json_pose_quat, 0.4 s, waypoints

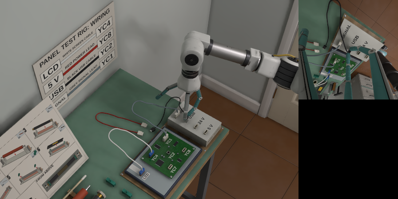R 617 -242 86, -5 14 -99, -99 16 7, 91, tips 0 -132 182, 11 5 200, -10 6 199. Base. Camera 272 731 1437, 29 -56 -78, -89 -46 0
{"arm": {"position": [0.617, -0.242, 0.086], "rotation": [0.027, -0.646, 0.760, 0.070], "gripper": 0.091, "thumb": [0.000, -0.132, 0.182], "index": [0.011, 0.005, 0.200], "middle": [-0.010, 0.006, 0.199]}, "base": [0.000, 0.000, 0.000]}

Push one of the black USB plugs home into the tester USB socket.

{"arm": {"position": [0.616, -0.241, 0.083], "rotation": [0.027, -0.645, 0.760, 0.070], "gripper": 0.076, "thumb": [0.000, -0.131, 0.182], "index": [-0.002, 0.003, 0.196], "middle": [0.004, 0.004, 0.194]}}
